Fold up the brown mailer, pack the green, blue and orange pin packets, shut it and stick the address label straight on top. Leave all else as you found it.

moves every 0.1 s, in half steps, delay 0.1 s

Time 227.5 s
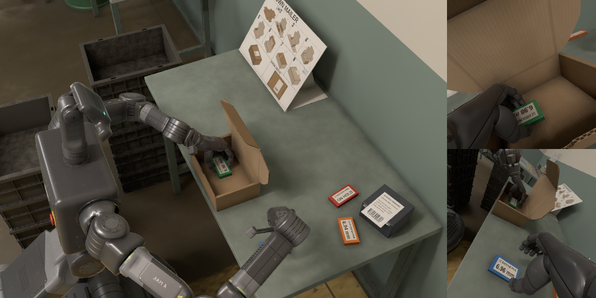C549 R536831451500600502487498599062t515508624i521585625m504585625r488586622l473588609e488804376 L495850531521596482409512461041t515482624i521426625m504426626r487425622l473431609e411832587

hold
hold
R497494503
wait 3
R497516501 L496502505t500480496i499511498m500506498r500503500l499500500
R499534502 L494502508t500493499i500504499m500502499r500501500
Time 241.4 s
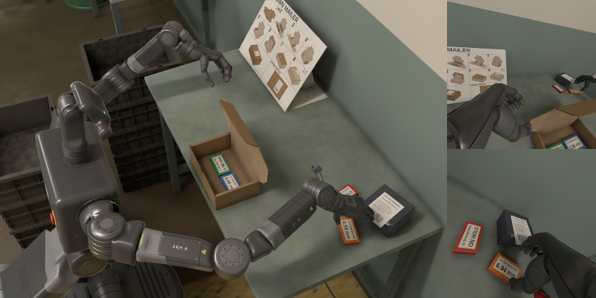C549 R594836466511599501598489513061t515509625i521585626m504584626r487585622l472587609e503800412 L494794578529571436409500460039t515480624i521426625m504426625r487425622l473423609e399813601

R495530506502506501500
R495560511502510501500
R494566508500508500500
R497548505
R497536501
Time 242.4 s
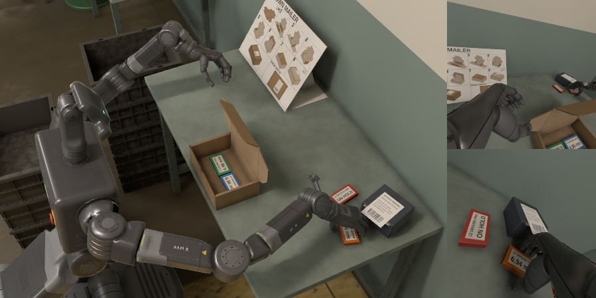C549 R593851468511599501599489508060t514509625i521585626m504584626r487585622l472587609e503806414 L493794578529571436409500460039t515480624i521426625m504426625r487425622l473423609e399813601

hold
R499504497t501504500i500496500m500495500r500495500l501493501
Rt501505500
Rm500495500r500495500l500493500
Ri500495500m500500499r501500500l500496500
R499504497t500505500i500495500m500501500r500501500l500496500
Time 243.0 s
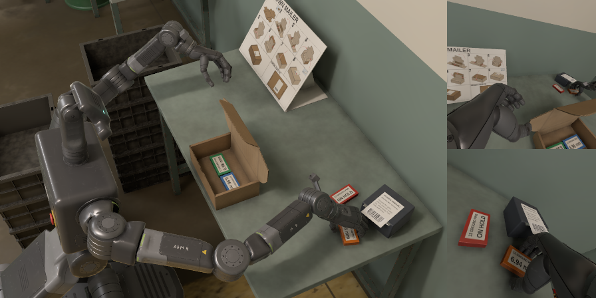C549 R593851468511599501599489508055t515511624i521581626m504581626r487580622l473580609e503806414 L493794578529571436409500460039t515480624i521426625m504426625r487425622l473423609e399813601

Rt500505500i500495500l500495500
Rt500505500i500500499
Rt500505500l500496500
Rt500505500l500495500
Rt500505500i500501500l500495500
Rt501505500l500495500
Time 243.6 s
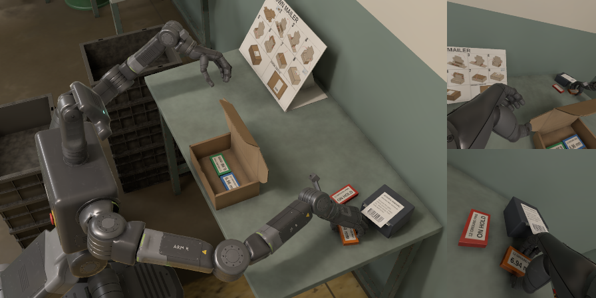C549 R593851468511599501599489508052t514513624i521579625m504582626r487582622l473573609e503806414 L493793578529571436409500460039t515480624i521426625m504426625r487425622l473423609e399813601

Rt501505500l500495500
Rl500495500
Rt500505500l500495500
Rt500505500l500495500
Rl500495500
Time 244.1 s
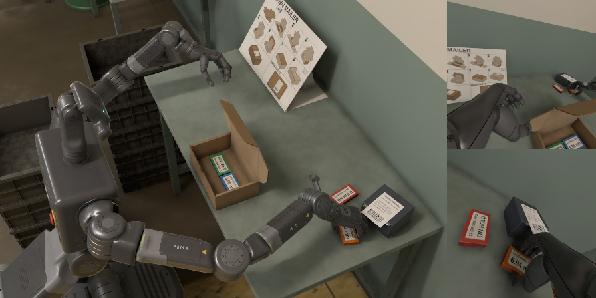C549 R593851468511599501599489508050t515516624i521580625m504582626r487582622l473565609e503806414 L493794578529571436409500460039t515480624i521426625m504426625r487425622l473423609e399813601

Rt500505500l500495500
Rt500505500l500495500
Rt501503499i500499500m500499499l499511501
Rt501511498i500494500m500496499r500499500l500518500
Rt502520496i500490499m500494499r500497500
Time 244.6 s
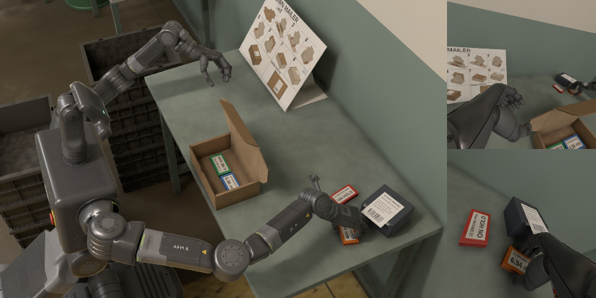C549 R593851468511599501599489508047t515519624i521579625m504581625r487582622l472564610e503806414 L493793578529571436409500460039t515480624i521426625m504426625r487425622l473423609e399813601

Rt502526493i500487498m500493499
Rr500496499
Rt502525493i499485498m500493499l500499500
Rm500492499
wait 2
R486472491
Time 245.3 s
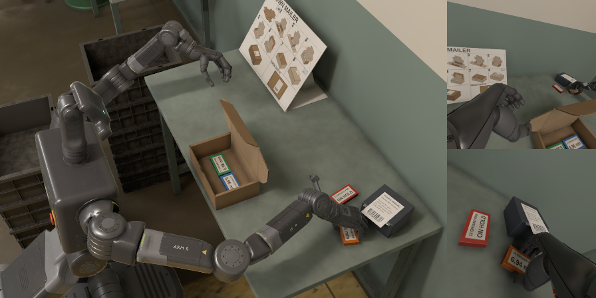C549 R594851468511599501599489509042t515522624i521578625m504579625r487579621l473576609e503806414 L493793578529571436409500460039t515480624i521426625m504426625r487425622l473423609e399813601

R472438485
R457402478
R449386476
R461370484500498500500
R483362494500496500500e505442498
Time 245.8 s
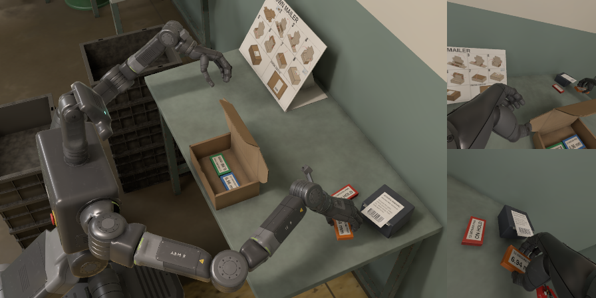C549 R585833463511599501599489508042t515522624i521578626m504579626r487578621l473576609e501801404 L493793577529571436409500460039t515480624i521426625m504426625r487425622l473423609e399813601

R497356501500494500500e508434517
R499358502500494500500e508432526
R497356501500494500500e504430530
R489364499500494500500
R460394506500494500500
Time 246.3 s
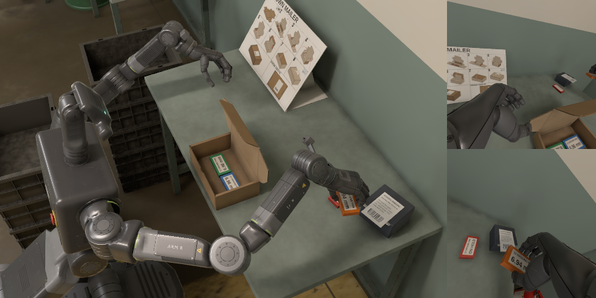C549 R585799463511599502599489513042t515522624i521578626m504579626r487578621l473576609e503786407 L494794577529571436409500460039t515480624i521426625m504426625r487425622l473423609e399813601

R424434516500494500500
R394468524500494500500
R375486526500494500500
R368496529500494500500t500525493i500485497r500498501e490504464
R365498530500494500500
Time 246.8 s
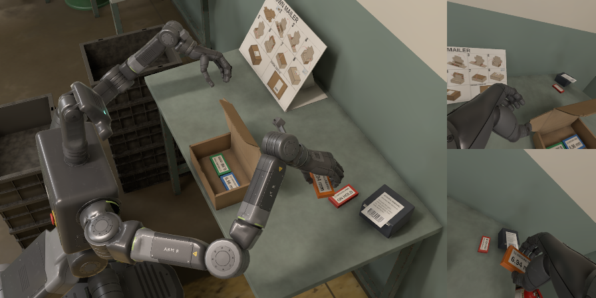C549 R562787468511599502598488518042t515522624i521578626m504579626r487578621l473576609e501781403 L494793578529571436409500460039t515480624i521426625m504426625r487425622l473423609e399813601

R365498530499494502500
R365500530499494502500
R365498530499494502500e497478497
R364498532499494502500e491446496
R365496530499494502500e485420495
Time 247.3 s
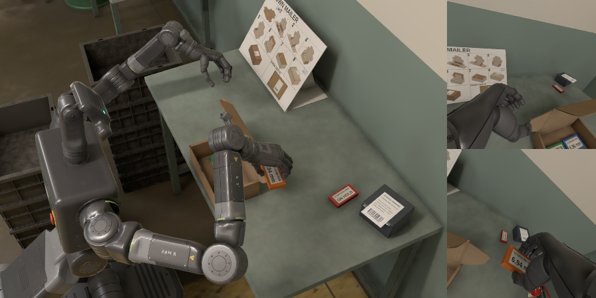C549 R529787476512599503596488523042t514522624i521578625m504579626r487578622l473576609e500780399 L494794578529571436409500460039t515480624i521426625m504426625r487425622l473423609e399813601

R363496529501494503500e478410505
R363498529501494503500e478412514
R365500530501494503500e469402528
R365498530499494502500e469404543
R365498530499494502500e460400554
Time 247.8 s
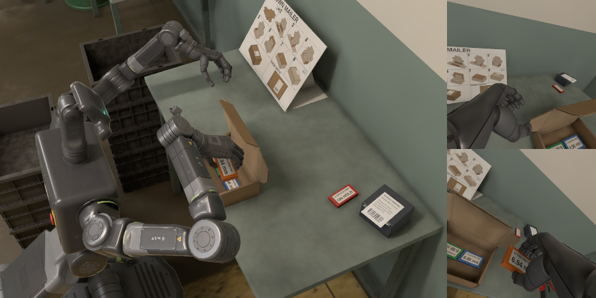C549 R495787484511599504595488528042t514522624i521578625m504579626r487578622l473576609e494758401 L494793578529571436409500460039t515480624i521426625m504426625r487425622l473423609e399813601

R374502530e463416565
R394508534501496503500e473438573
R459536551501494503500t502525493m501492497r500497500e501488573
R525562569499494502500e528528564
R566580577499494502500e538550555
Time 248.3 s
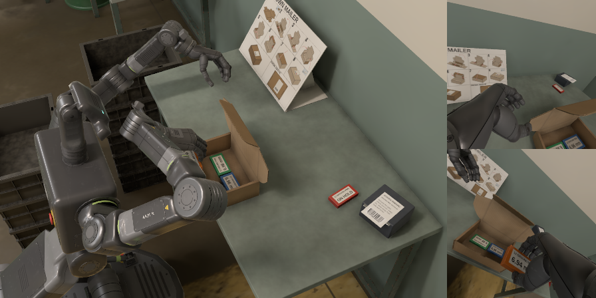C549 R475794497511599503594489533042t514522624i521578625m504579625r487578622l473576609e490743421 L493794578529571436409500460039t515480624i521426625m504426625r487425622l473423609e399814601

R572580578502494501500e536554552
R569580579502494501500
R569580580503494499500
R570582581503494499500
R567578573503494499500
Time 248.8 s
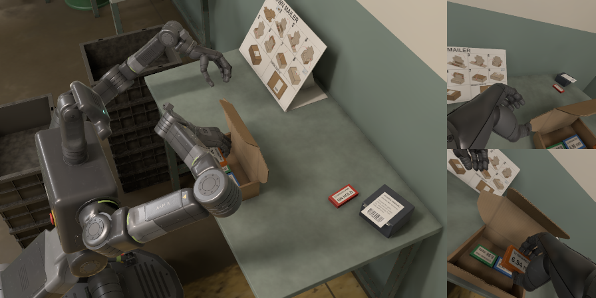C549 R491813515510599504592489538042t514522624i521578625m504579625r487577622l473576609e496754431 L493794578529571436409500460039t515480624i521426625m504426625r487425622l473423609e399813601

R545550545
R519524516
R502534501
R497564497
R499586497
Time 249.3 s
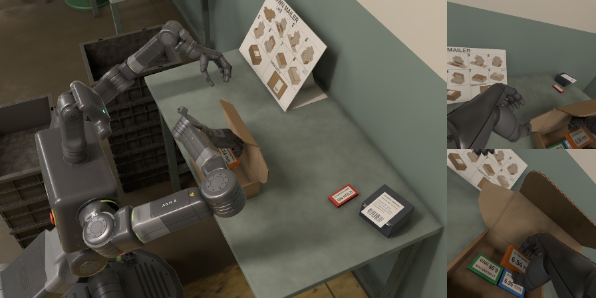C549 R498826524510599505591489539042t514522624i521578625m504579625r487577622l473576609e499764438 L493793578529571436409501460039t515480624i521426625m504426625r487425622l473423609e399813601

R501584498
R499568497
R499550497e503528512
R499534497t503525493r501497499e502518510
R499524497e501514507
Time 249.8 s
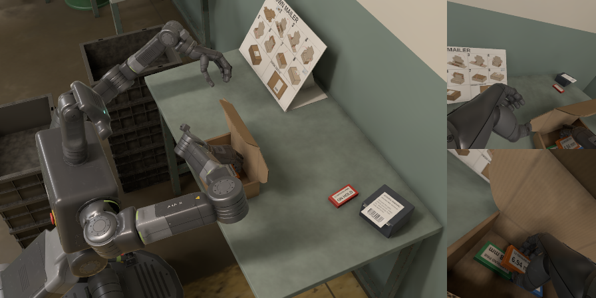C549 R499844524510599505591489539042t514522624i521578625m504579625r487576622l473576609e502776441 L493794578529571436409500460039t515480624i521426625m504426625r487425622l473423609e399813601

R497514497e500510504
Rr500499501
R498506495
hold
hold
R499496497500500500500
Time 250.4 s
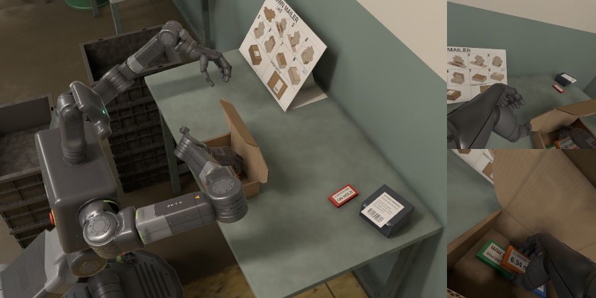C549 R498846524511599505591488540042t515521624i521578625m505579625r488577621l473576609e502777443 L493794578529571436409500460039t515480624i521426625m504426625r487425622l473423609e399813601

hold
hold
hold
R499496497500500500500
hold
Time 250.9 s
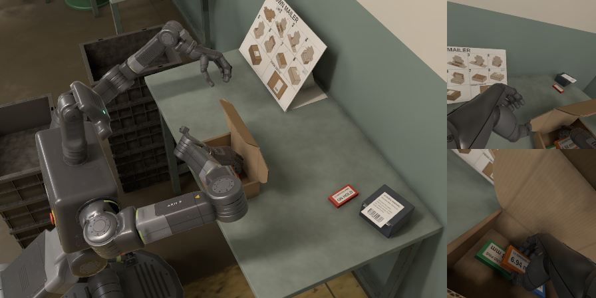C549 R498846524512599504591487540042t515521624i521578625m505579625r487576621l473576609e501776443 L493794578529571436409500460039t515480624i521426625m504426625r487425622l473423609e399813601

hold
hold
hold
R499496497500500500500
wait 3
R499504497503500503500t501515497i500491499m500495499 L508518477
R500510496505500504500t500503500i500498500m500499500 L518534462
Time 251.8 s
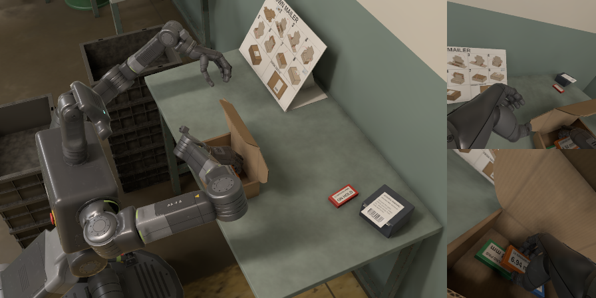C549 R499846524512599503591487540042t515521624i521578625m505579625r487576621l473576609e501776443 L494794578529571436409500459039t515480624i521426625m504426625r487425622l473423609e399814601

Rt500499500i500501500m500501500r500501500l500501500 L516530466
R498498495501502503500t500499500i500502500m500502500r500502500l500502500
R497456497t500499500i500502500m500503500r500503500l500503500 L500500496
R499406497t500498500i500502500m500503500r500504501l500503500e492446483
R499372497t500490500i500507500m500507500r500507500l500509500e489430477
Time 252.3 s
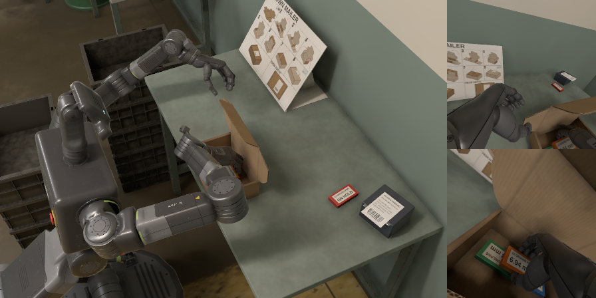C549 R498844524511599504591488539046t515519624i521580625m505581625r488578621l473577609e502776442 L496799573529571435409500460039t515480624i521426625m504426625r487425622l473423609e400817600

R497374488502500501500i500505500m500505500e488436468 L497496497500500500500
R497410444512498508500i500502500m500502500r500504500e502466415
R500446394524498515500m500498501l500502500e508498349
R500476361530500521500e498526309
R502472362533500520500
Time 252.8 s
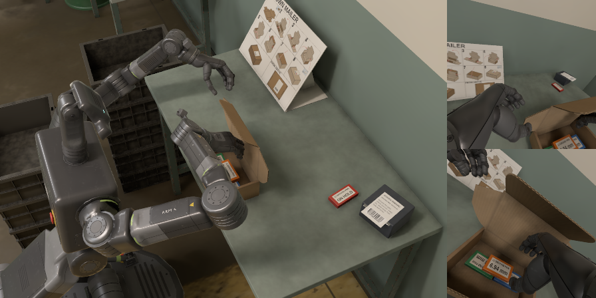C549 R498819514506599513592490539061t515510624i522585626m505586625r488585621l473586609e501764423 L496799573529571435409500460039t515480624i521426625m504426625r487425622l473423609e400817600

R521452384533498520500 L498496499
R546432406533498520500
R564418424532498521500
R573416433530500521500
R584434453531500519500
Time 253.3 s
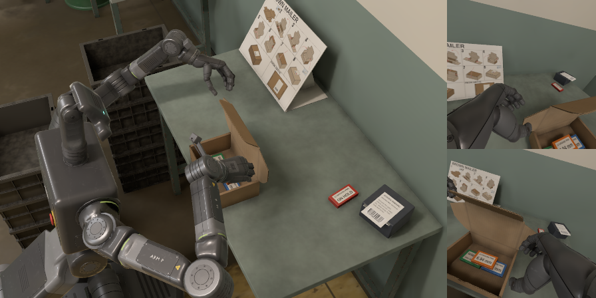C549 R505805488489591540593495538060t515509624i521584626m505584626r488585622l473587610e490774380 L496799573529571435409500459039t515480624i521426625m504426625r487425622l473423609e400816600

R592462479534498518500e483520470
R605498511533498520500
R607518532530500516500
R571520528519502511500
R525508512
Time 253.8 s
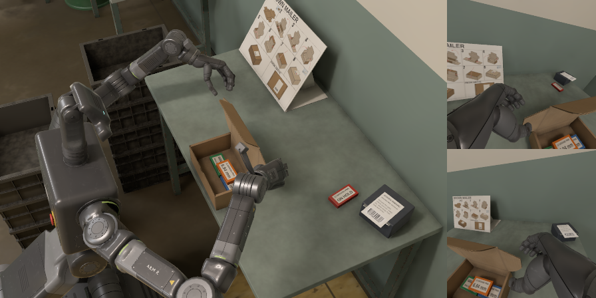C549 R529798485474573563592500538060t515509624i521584626m505584626r488585622l473587610e487780375 L496799573529571435409500459039t515480624i521426625m504426625r487425622l473423609e400817600

hold
R494498499501500498500
hold
hold
hold
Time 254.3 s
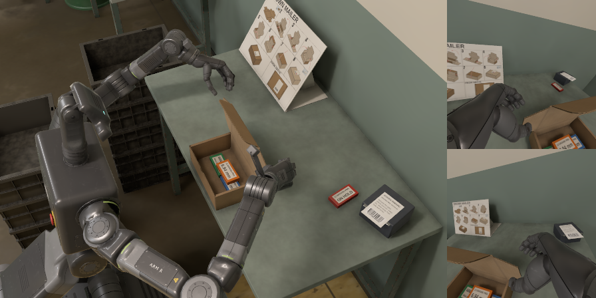C549 R533799487473570566593500538060t515509624i521584626m505584626r488585622l473587610e489782376 L496799572529571435409500460039t515480624i521426625m504426625r487425622l473423609e400817600

hold
hold
R495496497 L496498500
R495496497
hold
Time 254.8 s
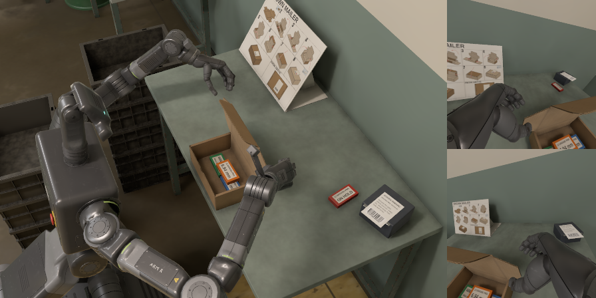C549 R533799487473570566593500538060t515509624i521584626m505584626r488585622l473587610e488782376 L496799573529571435409500460039t515480624i521426625m504426625r487425622l473423609e400817600

hold
R498498499
hold
R498500499
Re499494502 L498500499e496496498
Le495494496
Re497484501 Le492490494
R498500499e497484501 Le490488493
